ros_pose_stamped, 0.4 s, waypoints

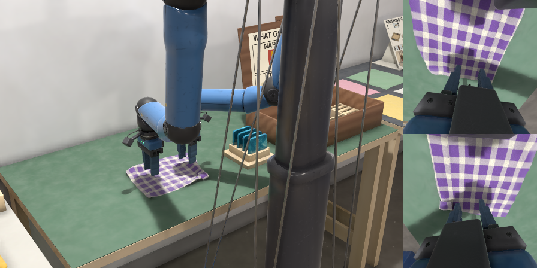R 419 -6 860, 1 -1 -100, 99 16 1, 42. L 426 138 858, 0 0 -100, -100 6 0, 42. Base. Camera -880 863 1678, 74 -53 -42, -59 -81 -1
right_pose: {position: {x: 0.4187, y: -0.0059, z: 0.8604}, orientation: {x: 0.648, y: 0.762, z: 0.000, w: 0.006}}
right_gripper: {position: 0.0421}
left_pose: {position: {x: 0.4257, y: 0.1378, z: 0.8584}, orientation: {x: 0.686, y: -0.728, z: -0.002, w: 0.000}}
left_gripper: {position: 0.0420}
base: {forward: 0.0000, left: 0.0000, turn_left: 0.000}

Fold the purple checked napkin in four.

right_pose: {position: {x: 0.4233, y: -0.0020, z: 0.8391}, orientation: {x: 0.732, y: 0.681, z: -0.001, w: 0.001}}
left_pose: {position: {x: 0.4330, y: 0.1329, z: 0.8393}, orientation: {x: 0.682, y: -0.731, z: 0.001, w: -0.002}}
base: {forward: 0.0000, left: -0.0001, turn_left: 0.000}
